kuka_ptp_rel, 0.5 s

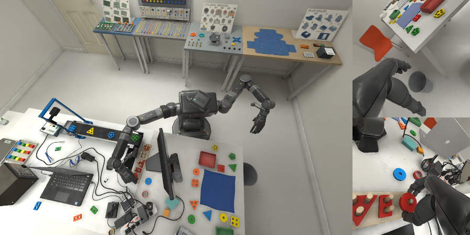R joints -46 113 60 54 134 -70 -61, 599 -539 52, 0 0 -100, 77 64 0, 45, tips 15 17 124, 24 77 125, 5 77 125, -10 43 56, -22 42 51. L joints 105 140 -74 127 123 -69 -39, 247 471 73, 1 0 -100, -91 42 0, 96, tips 15 12 123, 21 -106 124, 4 -106 125, -13 -107 122, -28 -104 102. Torso joints 85. Base. Camera 700 -180 1163, -47 -1 -88, 5 100 -3

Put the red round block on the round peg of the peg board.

R: PTP_REL {A1 -1.31, A2 -0.31, A3 -0.12, A4 0.46, A5 0.55, A6 1.34, A7 -0.72}
R: GRIP(30.4)
R: SET_index({index_x -1.1, index_y -0.9, index_z 0.1})
R: SET_middle({middle_x 1.1, middle_y 0.1, middle_z -0.6})
